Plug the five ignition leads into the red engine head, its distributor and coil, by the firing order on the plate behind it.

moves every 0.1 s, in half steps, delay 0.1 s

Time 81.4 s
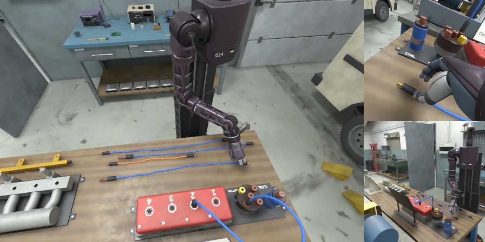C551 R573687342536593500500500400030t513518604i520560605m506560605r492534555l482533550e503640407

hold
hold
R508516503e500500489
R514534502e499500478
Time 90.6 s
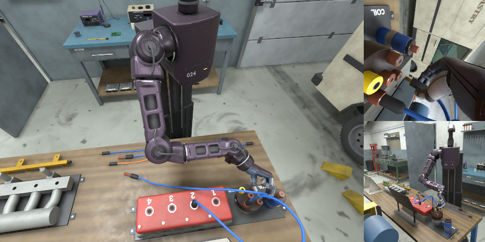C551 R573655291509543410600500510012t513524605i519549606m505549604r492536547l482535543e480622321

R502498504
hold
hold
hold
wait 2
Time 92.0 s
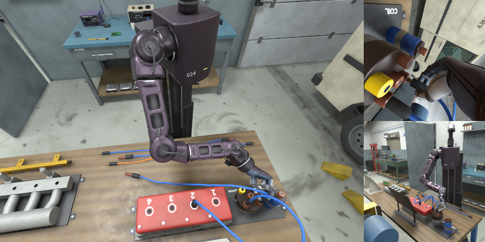C551 R573659290505538408599510510012t512524605i519549606m505549604r492536547l482535543e484623323

hold
hold
hold
hold
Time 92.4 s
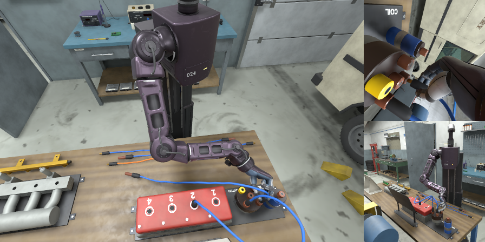C551 R574660290506538408599510510012t511524604i519549606m505549604r492536547l482535543e484623323

R498502501505500496500t502525491i498487495m499490496
R497504499505500491500t505537481i497480491m499484491l500500501
R497510499t507542475i496477488m499481488
R497518497501502497500t507543474i496476488m499480488
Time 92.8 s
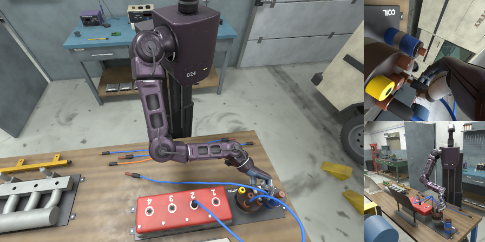C551 R573660290507539408599506510012t511525604i519549606m504549604r492536547l482535543e483623323

R495524498
R494524496l500500499
R490530493
R488532492t510543474
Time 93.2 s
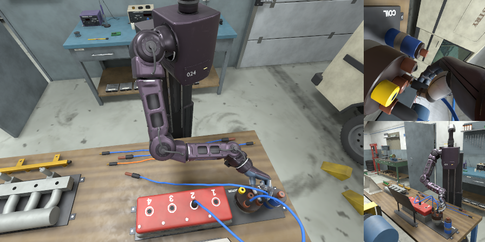C551 R574662291508539408599504510011t509525604i520548605m506549604r492536547l481535543e483624325

R488532492
hold
hold
R489528490
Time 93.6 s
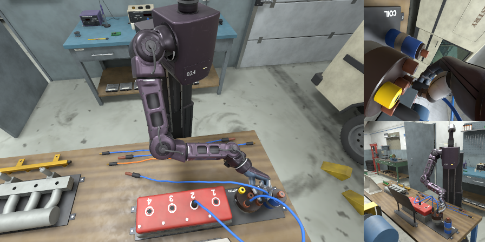C551 R574662291508538408599503510010t506526604i520547605m506549604r492536547l481535542e483625325

hold
R486528489t514547467i495474485m498477486
R483530486t514548466m498476485
R480532485t515548465i495473484
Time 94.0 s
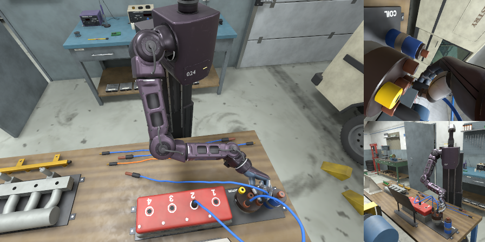C551 R573663291508538408599503510010t506526604i519548605m505549604r492536547l481535542e483625325

Ri495473484
R482530484
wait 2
R479532483t515547465m499475484
R476534480
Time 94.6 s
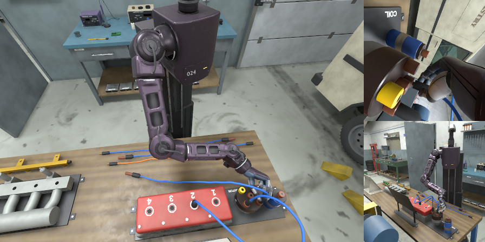C551 R573663291509538408599503511010t505527603i519548605m504550605r492536547l481535542e482625325

hold
hold
hold
hold
